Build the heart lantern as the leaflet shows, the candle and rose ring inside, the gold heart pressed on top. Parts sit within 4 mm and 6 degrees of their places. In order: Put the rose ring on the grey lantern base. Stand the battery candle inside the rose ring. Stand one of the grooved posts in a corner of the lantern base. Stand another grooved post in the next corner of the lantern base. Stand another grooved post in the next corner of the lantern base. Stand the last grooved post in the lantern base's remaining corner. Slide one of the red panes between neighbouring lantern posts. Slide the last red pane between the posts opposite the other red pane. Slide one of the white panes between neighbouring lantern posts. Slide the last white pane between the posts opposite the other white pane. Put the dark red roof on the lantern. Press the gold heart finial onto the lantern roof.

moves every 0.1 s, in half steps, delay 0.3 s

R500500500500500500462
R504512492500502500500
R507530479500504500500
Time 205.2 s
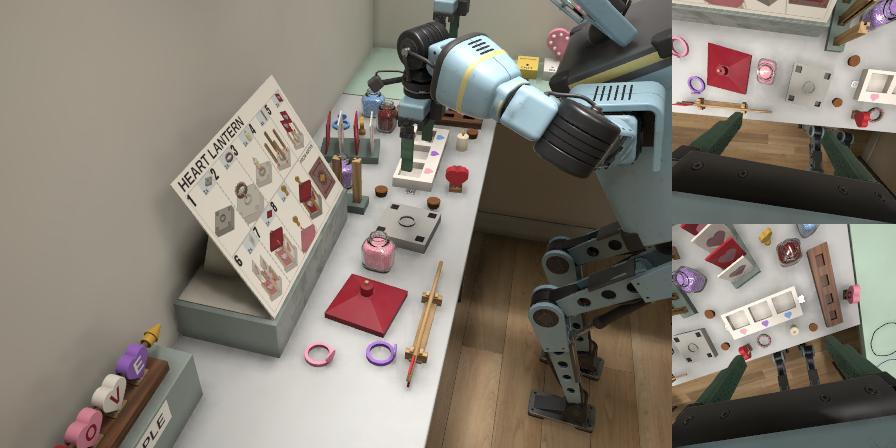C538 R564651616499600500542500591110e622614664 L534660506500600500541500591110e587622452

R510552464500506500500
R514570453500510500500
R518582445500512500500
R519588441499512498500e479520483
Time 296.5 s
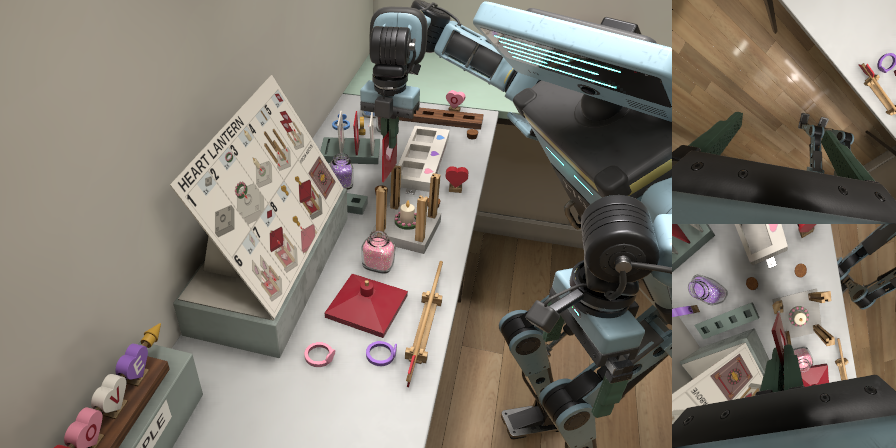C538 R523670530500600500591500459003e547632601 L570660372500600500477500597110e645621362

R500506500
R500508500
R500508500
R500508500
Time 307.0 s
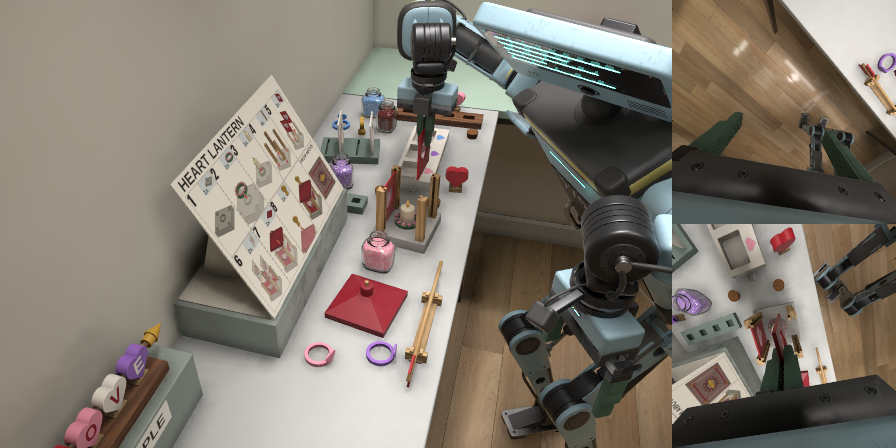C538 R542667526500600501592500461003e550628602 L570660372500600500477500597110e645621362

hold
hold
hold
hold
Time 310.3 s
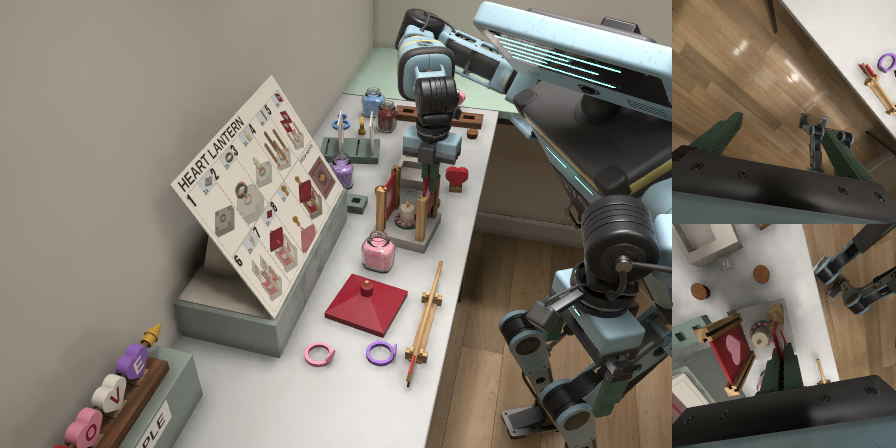C538 R545694521500600500591500459003e543638598 L570660372500600500477500597110e645621362

R500516500
R500510500
R500506500
hold
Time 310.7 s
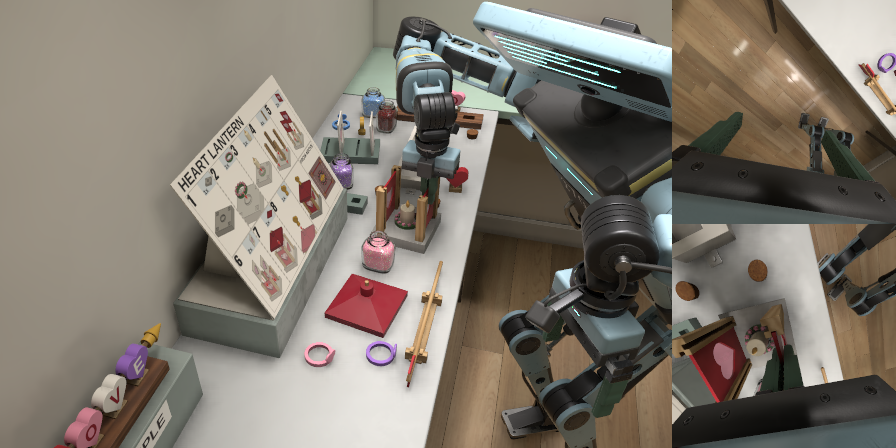C538 R545700521500600500591500459003e543641598 L570660372500600500477500597110e645621362

hold
R500506500502500499517
hold
hold
hold
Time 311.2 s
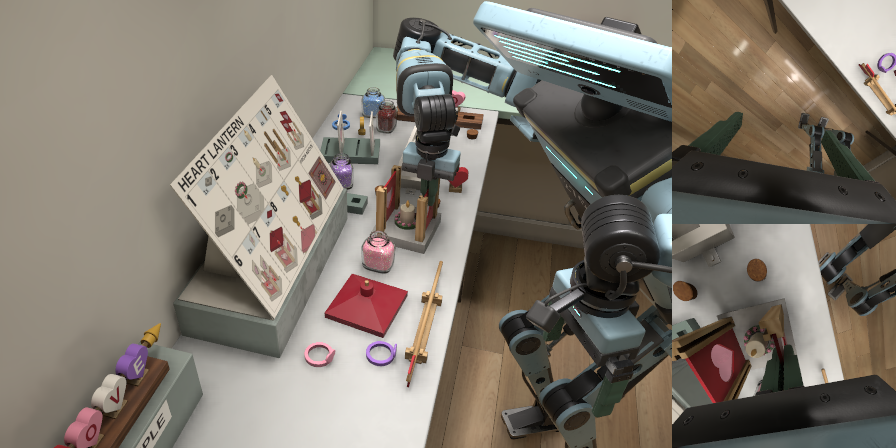C538 R545701521500600499591500459003e543641599 L570660372500600500477500597110e645621362

hold
hold
R500478500500500500507
R498454501e508472501
R496436508e514468512
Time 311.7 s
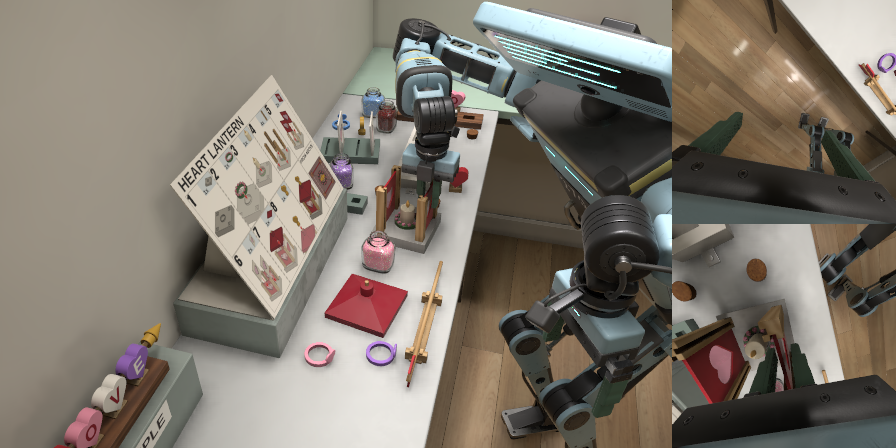C538 R545701521500600500591500459020e542642598 L570660372500600500477500597110e645621362

R494432518500498500500e519470518
R489444532500496500500
R486462547500494500500
R481478572500492500500
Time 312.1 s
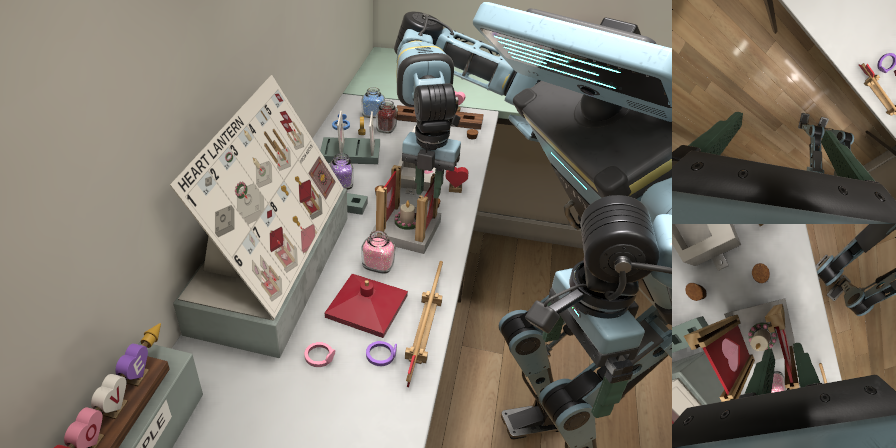C538 R544693522500600500591500459027e544637599 L570660372500600500477500597110e645621362

R474488592500492500500
R471498602500490500500
R469502602502490499500
R470506601502490499500e561530561
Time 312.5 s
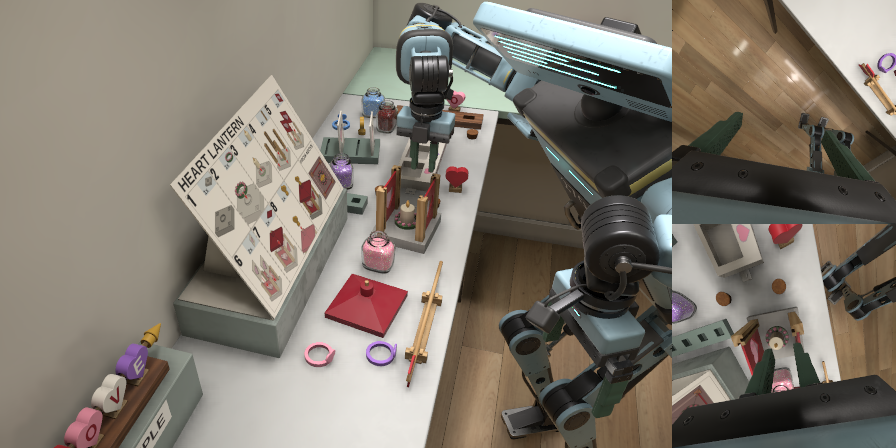C538 R541683532500600500593500463027e551636609 L570660372500600500477500597110e645621362

R470508601500490500500e564526554
R470508601500490500500
R470510603501490502500
R470510601501488502500
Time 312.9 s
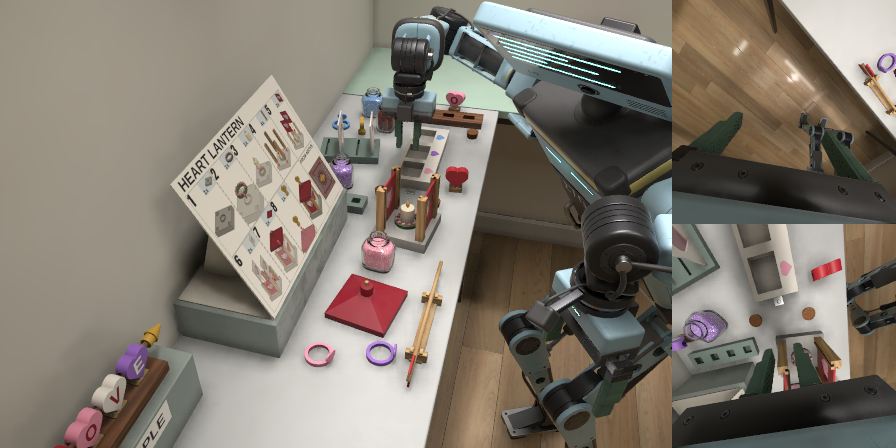C538 R534684557500600499596500471027e568645627 L570660372500600500477500597110e645621362

R472510599502488499500
R470510601502490499500
R470512601501490502500
R473512591501490502500
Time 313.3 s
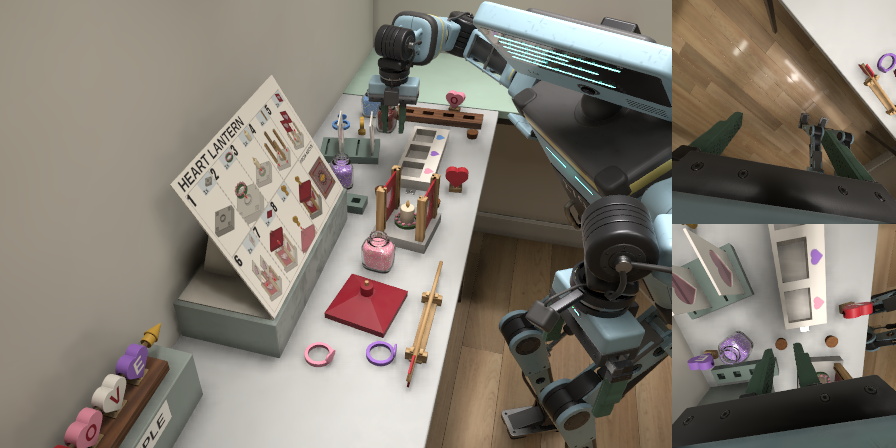C538 R527686580500600499598500479027e579652635 L570660372500600500477500597110e645621362

R477512580500492500500
R481512563500494500500
R485512548501494502500
R490508529
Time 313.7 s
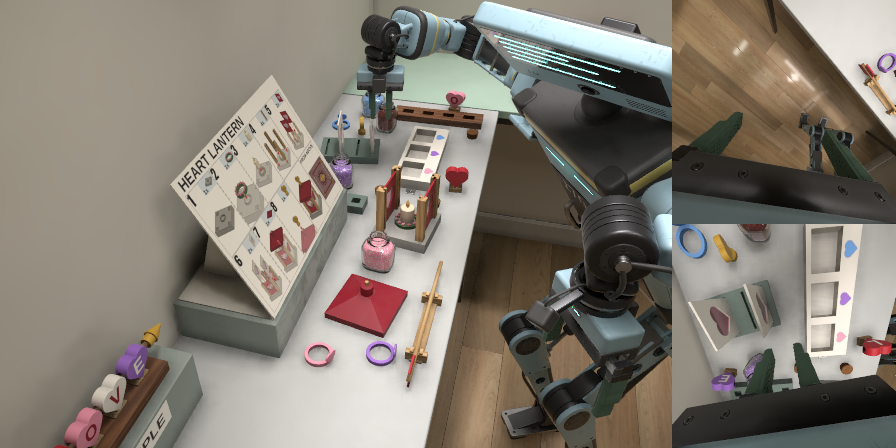C538 R521688598500600500599500485027e585654637 L570660372500600500477500597110e645621362

R495504517
R498502507
hold
hold
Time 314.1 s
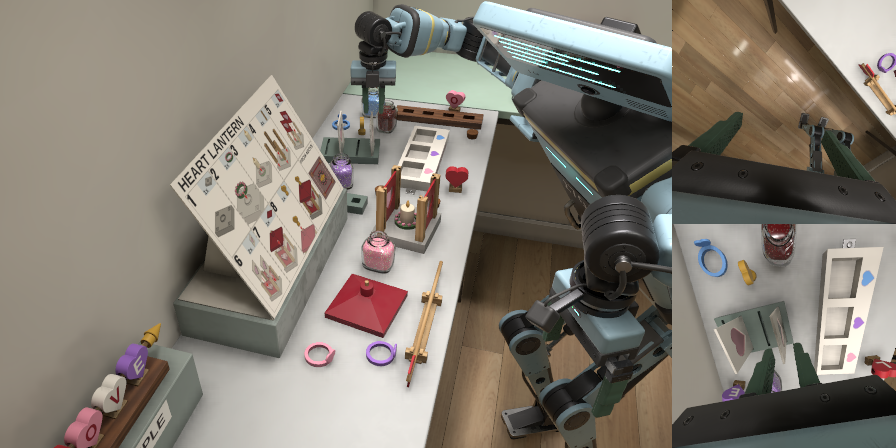C538 R518690609500600500599500489027e587655638 L570660372500600500477500597110e645621362

hold
hold
R500512500
R498526501
R500540503
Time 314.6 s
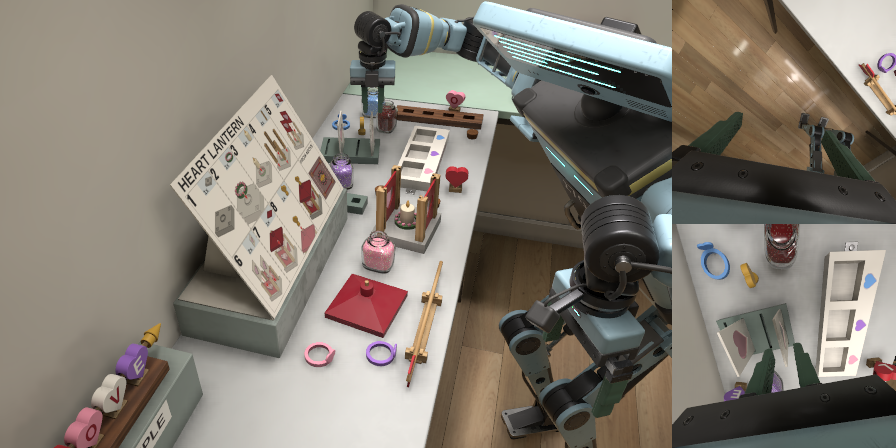C538 R518691610500600500599500489027e587656638 L570660372500600500477500597110e645621362

R500546500
R500542500
R500532500
R500524500
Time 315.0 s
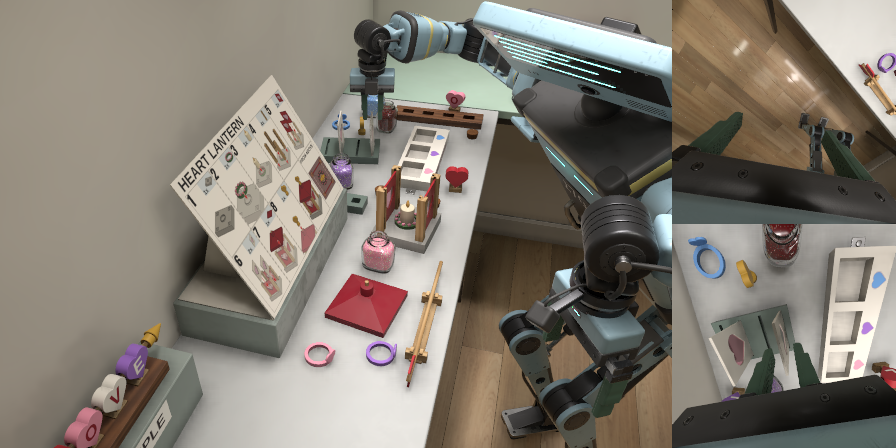C538 R518697611500600500599500489027e588656639 L570660372500600500477500597110e645621362

R500516500
R500510500
R500506500
hold
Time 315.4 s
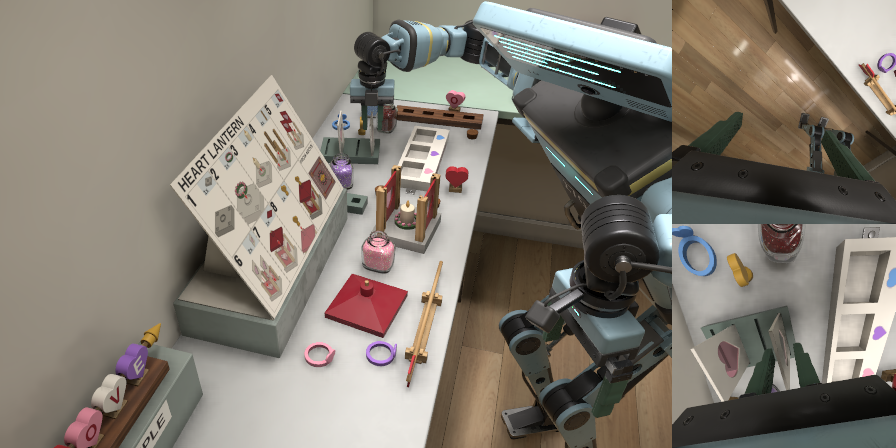C538 R517704610500600500599500489027e589657639 L570660372500600500477500597110e645621362

hold
R500500500
hold
R500500500500500500473
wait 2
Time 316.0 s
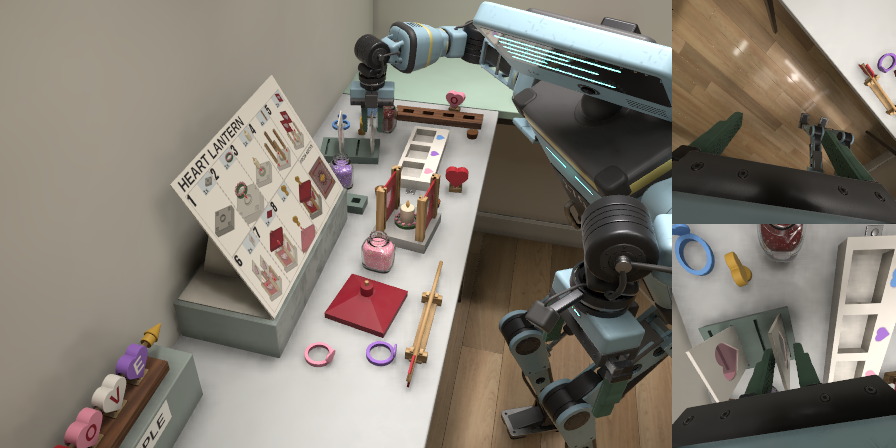C538 R517705610500600500599500489027e589657639 L570660372500600500477500597110e645621362

hold
hold
hold
R500478500
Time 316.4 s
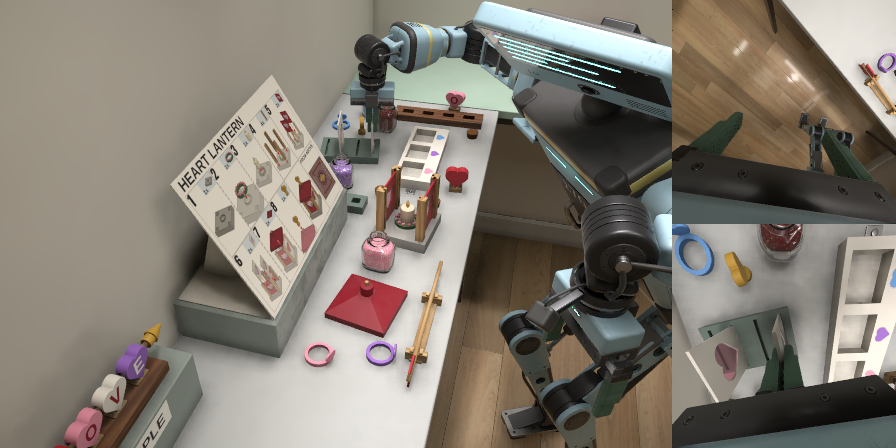C538 R517705610500600500599500489003e589657639 L570660372500600500477500597110e645621362

R500452500
R499428498499498498500
R499412496
R500412487500496500500
R503422475502490499500
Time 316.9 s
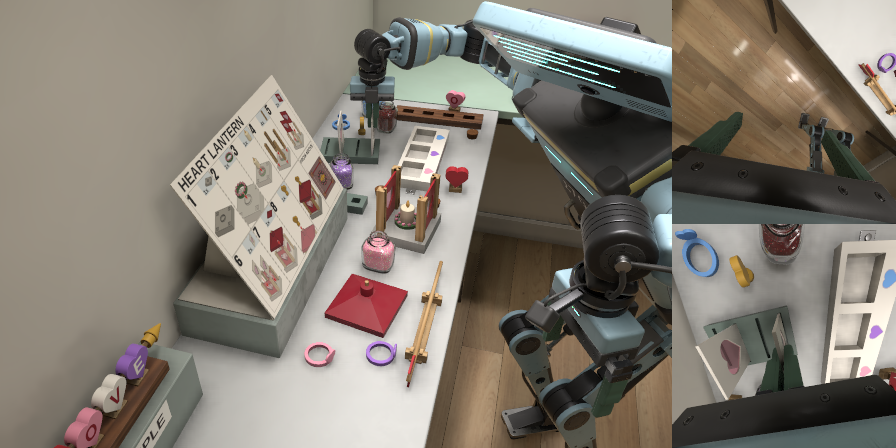C538 R518700611500600500599500489003e589657639 L570660372500600500477500597110e645621362

R507438454502482499500
R508454433500476500500
R508466414500468500500
R510472403499462498500e458478477
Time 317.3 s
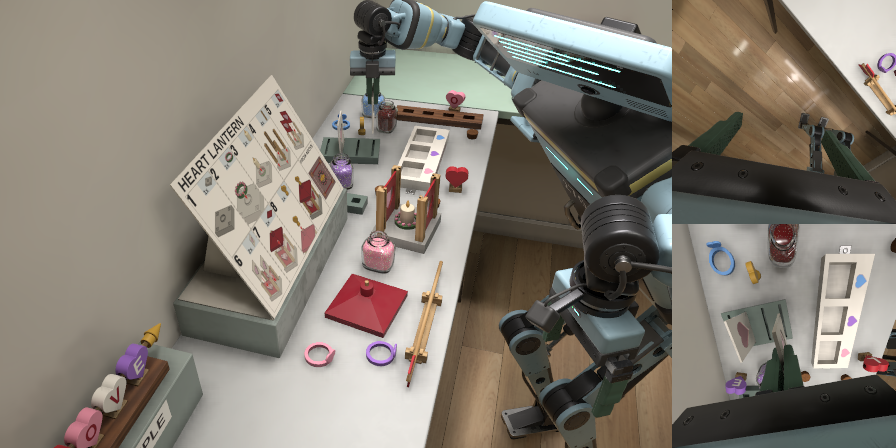C538 R518680606500600500600500495003e582653636 L570660372500600500477500597110e645621362

R510476397499462498500e455472472
R512476396500462500500
R512476396500462500500
R512478396497460500500
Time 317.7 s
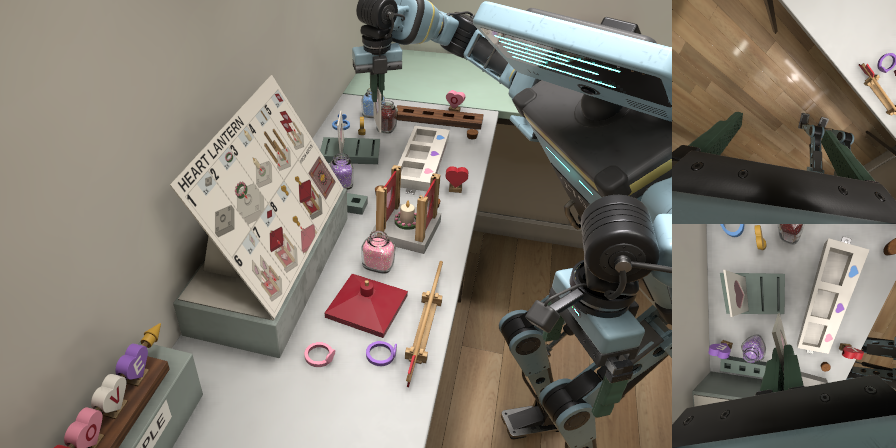C538 R520672587500600500598500521003e573648631 L570660372500600500477500597110e645621362

R513482395497460500500
R513484395499460498500e446470446
R512490393500460500500e447470440
R512496393500460500500e446476433
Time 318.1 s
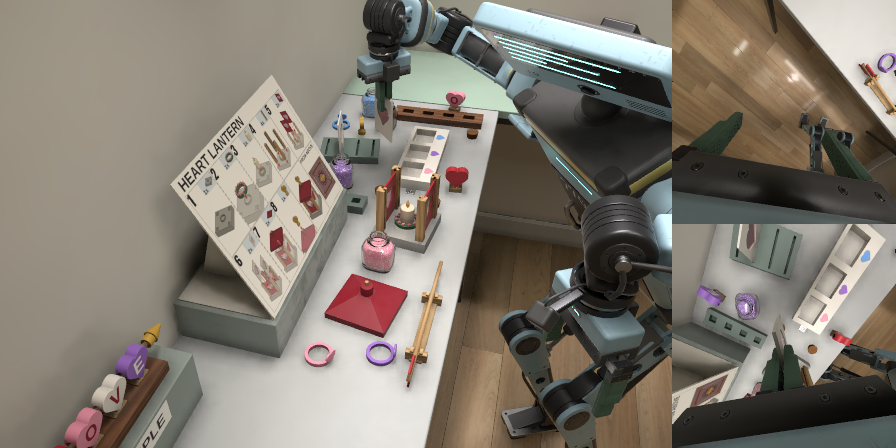C538 R523668567500600501589500545003e564644624 L570660372500600500477500597110e645621362

R512500393497460500500e448482429
R512500396497462500500e458472428
R511502404498464501500e468466431
R509506416500468500500e472476436
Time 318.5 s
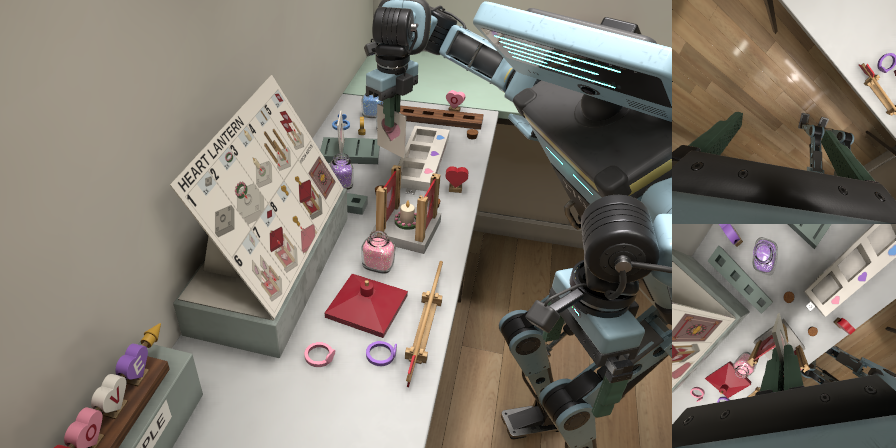C538 R526666544500600501571499570003e552638611 L570660372500600500477500597110e645621362

R507510435499476498500e477492449
R505514455499484498500e484498464
R503512472498490501500e490502477
R503508485498494501500
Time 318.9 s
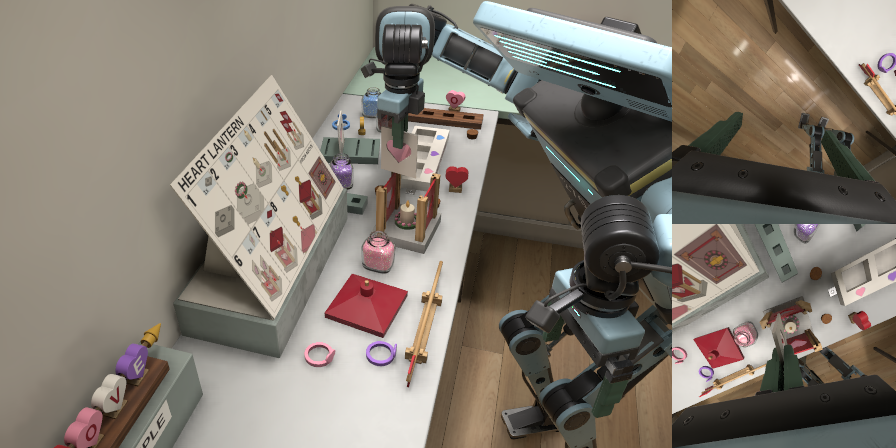C538 R528666523500600501549499587003e544632595 L570660372500600500477500597110e645621362

R501504494500496500500
hold
hold
hold
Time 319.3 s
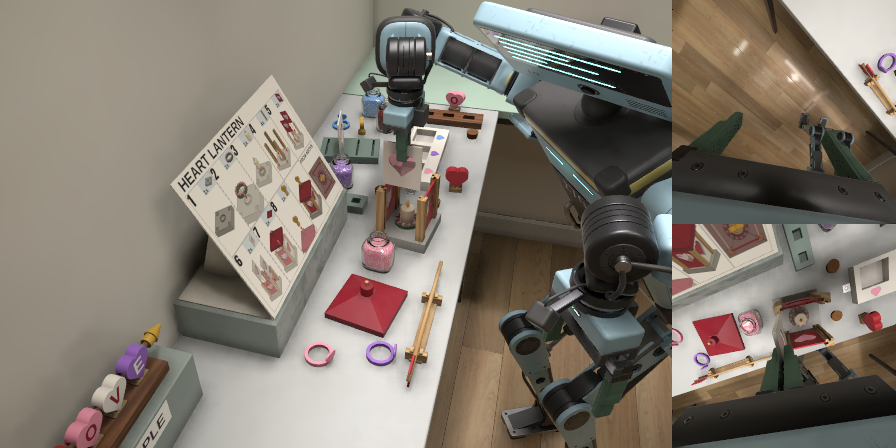C538 R529669515500600500541500591003e541632589 L570660372500600500477500597110e645621362

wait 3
R501506502
R504512502500502500500
R503514500
R501510502498500501500
R501508502
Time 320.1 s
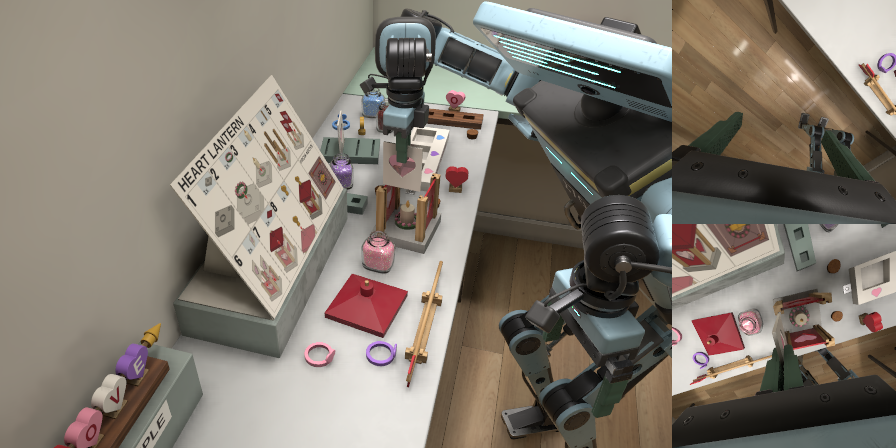C538 R529669515500600500541500591003e541633589 L570660372500600500477500597110e645621362

R500506500
R500508500
R500508500
R500508500
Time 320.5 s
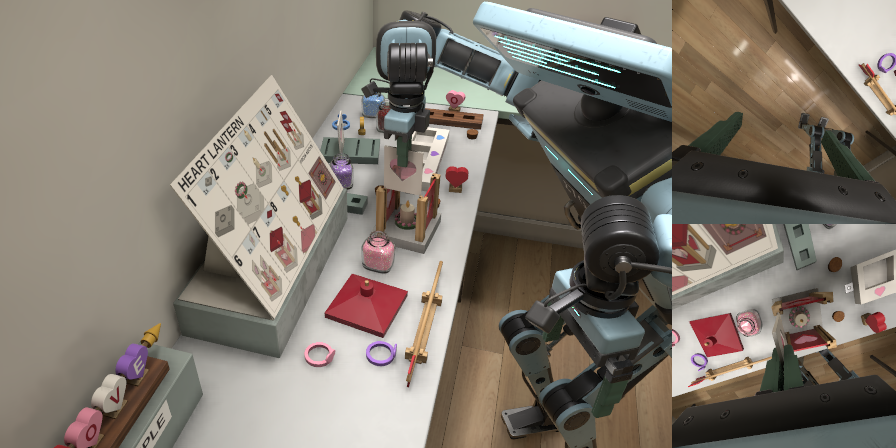C538 R530672516500600500541500591003e541634590 L570660372500600500477500597110e645621362

R500508500
R500508500
R500508500
hold
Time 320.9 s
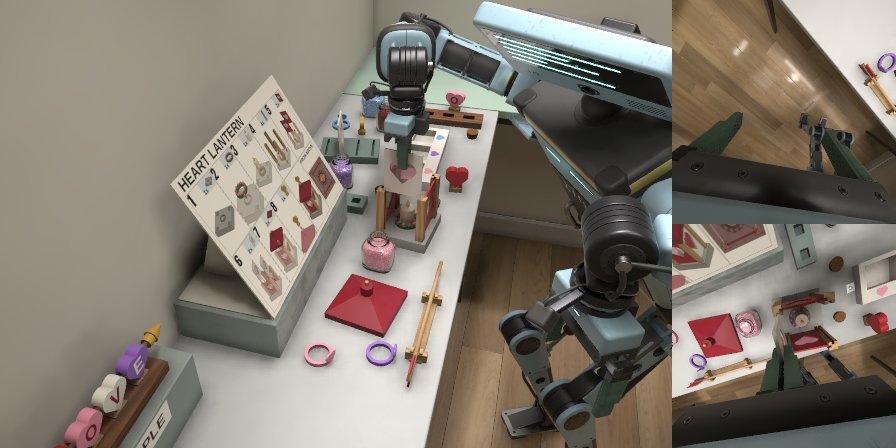C538 R530673516500600500541500591003e541635590 L570660372500600500477500597110e645621362

hold
hold
R500516500
R500536500
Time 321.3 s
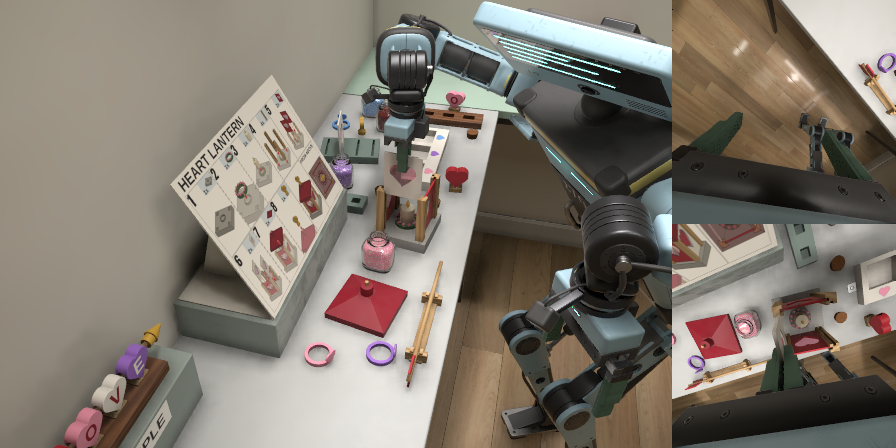C538 R530675516500600500541500591003e540636591 L570660372500600500477500597110e645621362

R500552500
R500560500e497522505
R500564500
R501564502
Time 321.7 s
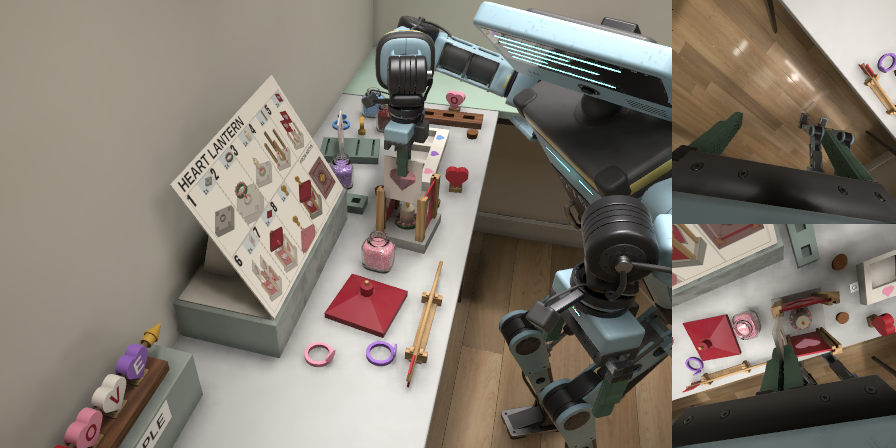C538 R530679516500600500541500591003e540638591 L570660372500600500477500597110e645621362

R501556502
R500542500
R500530500501502502500
R500522500
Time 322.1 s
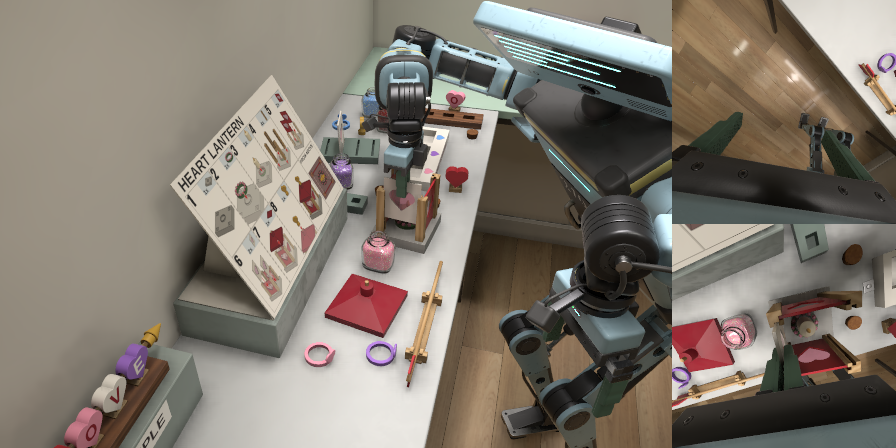C538 R530692516500600500541501591003e539644592 L570660372500600500477500597110e645621362

R501516502500500500500
R501512502
hold
hold
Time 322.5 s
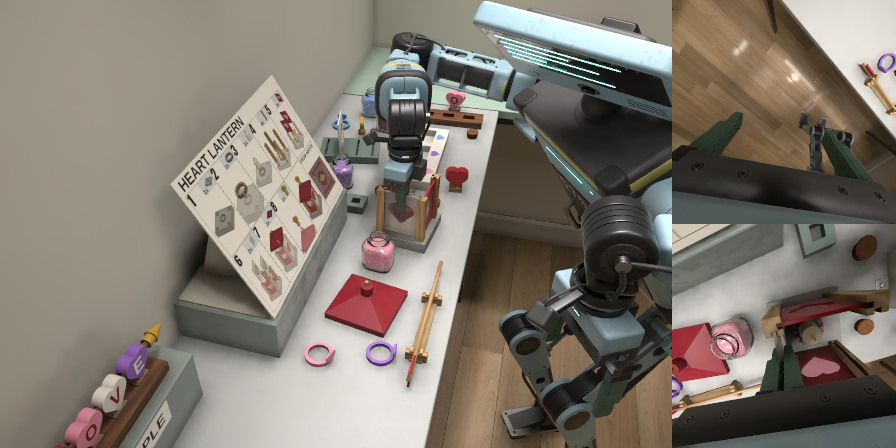C538 R530700515499600500542501591003e539647592 L570660372500600500477500597110e645621362

R500508500502500499517
hold
hold
hold
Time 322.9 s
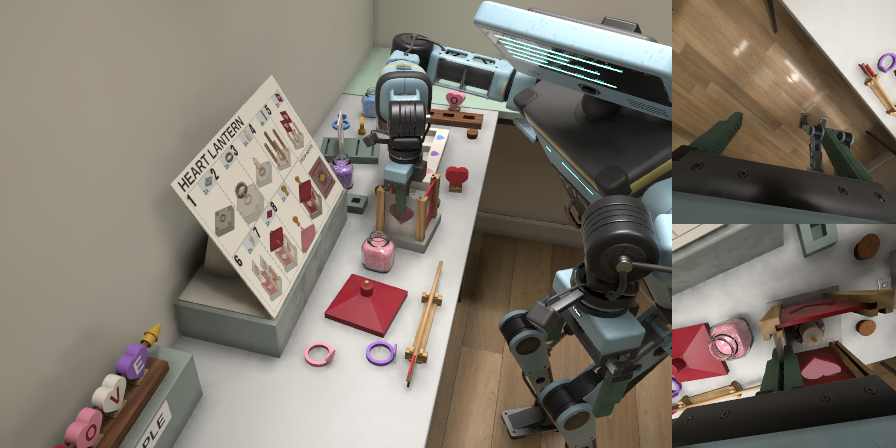C538 R530700515499600499542501591004e539648593 L570660372500600500477500597110e645621362

hold
hold
hold
R500478500500500500507
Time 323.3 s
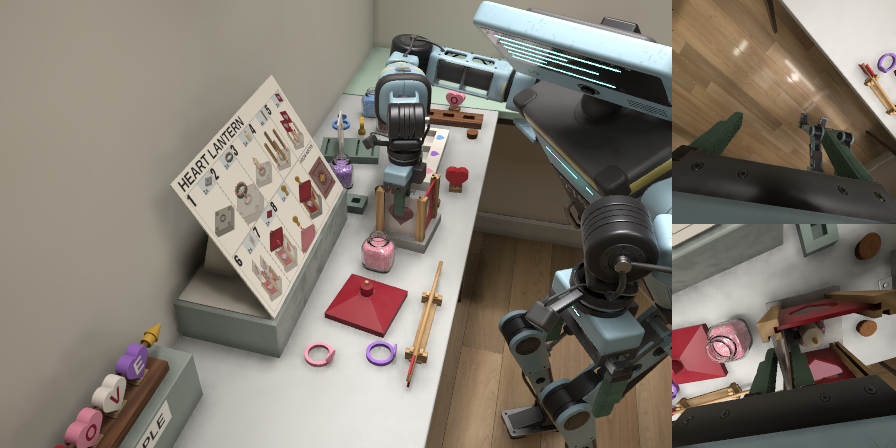C538 R530701516499600500542501591020e539648593 L570660372500600500477500597110e645621362

R500454503
R496438508500502500500e509464508
R495434517500506500500
R491444530500512500500
R485460545500518500500
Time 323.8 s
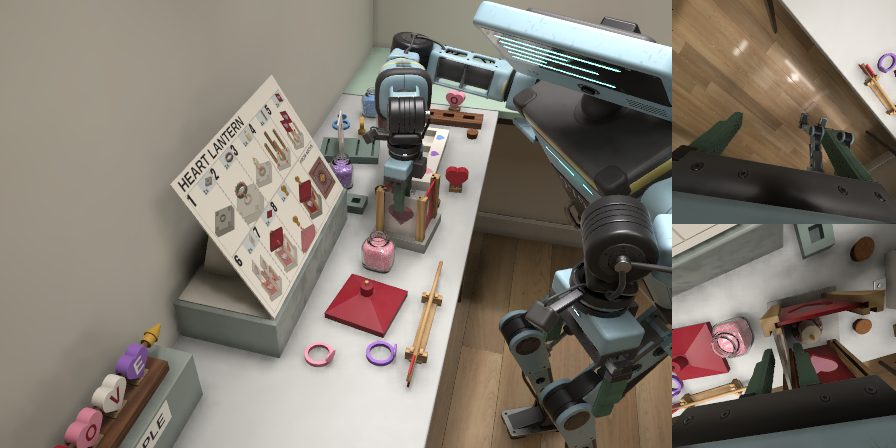C538 R530696516499600500541501591027e539646593 L570660372500600500477500597110e645621362

R475478568502526499500
R470490588502532499500
R468498597500536500500
R467500600500536500500e547512565
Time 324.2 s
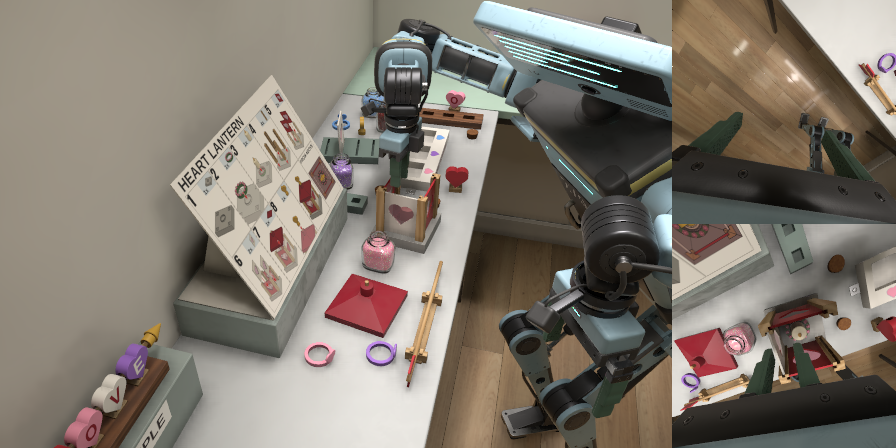C538 R528684522499600500549501587027e542641598 L570660372500600500477500597110e645621362

R467504600500536500500e549512561
R468504597500536500500e547512552
R468506597502536499500
R468508597502536499500
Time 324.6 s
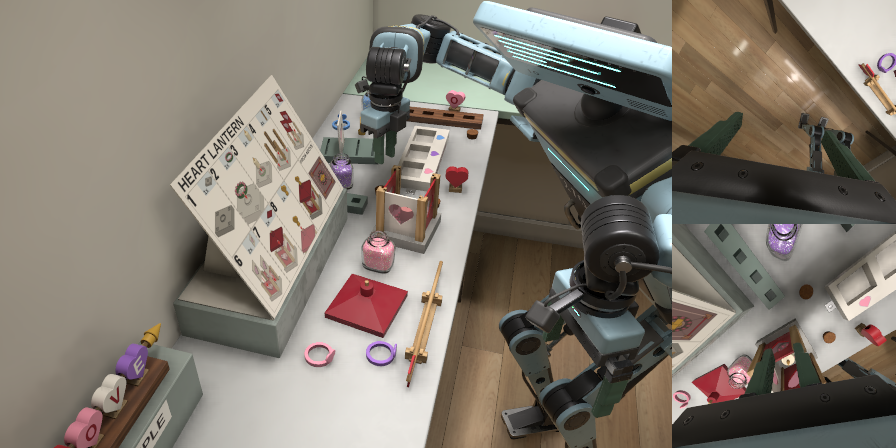C538 R521683543499600500570501571027e551643612 L570660372500600500477500597110e645621362

R468508597501536502500
R468510597501536502500
R468510597502536499500
R468510597502536499500e525504518
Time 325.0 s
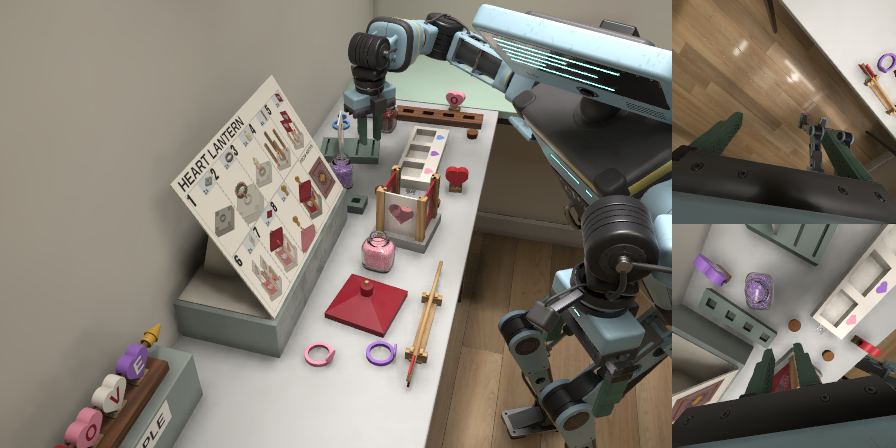C538 R512685567500600499589500546027e563648624 L570660372499600500477500597110e645622362

R468508597501536502500
R469508596501534502500
R471512589503532500500
R473512578501530502500
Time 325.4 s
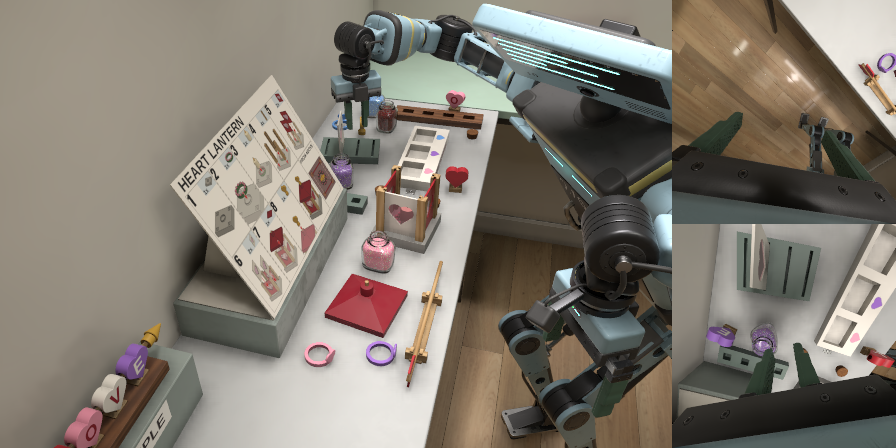C538 R506687586501600500597500524027e568650628 L570660372500600500477500597110e645621362

R479512560501524502500
R485510545500516500500
R491508530500510500500
R494506518501506502500
